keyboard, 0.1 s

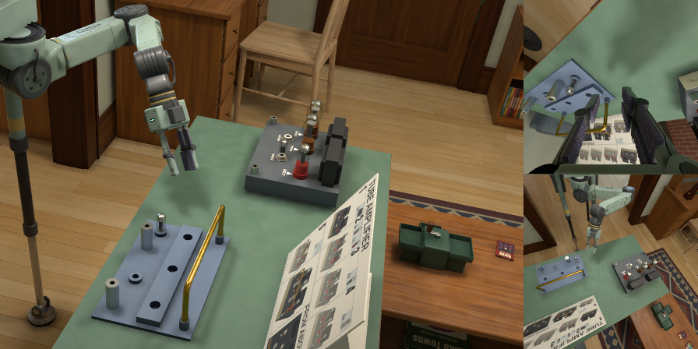R -96 839 1269, 36 84 -41, 71 4 70, 36. Base. Camera 960, 6 55 83, 99 -11 0

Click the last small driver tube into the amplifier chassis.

> a12 f3 s17 e3 l1
